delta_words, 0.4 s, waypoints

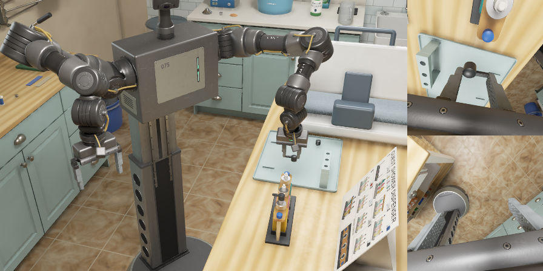R -314 822 1101, 0 100 0, -80 0 -60, 110. L 305 1048 1518, 7 96 27, -97 0 26, 41. Base. Camera 1230, -1 53 85, 100 3 0

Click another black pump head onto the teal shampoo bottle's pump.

R right 0 tipaway 0 L left 38 up 28 near 79 ccw 1 close 11 B500500500
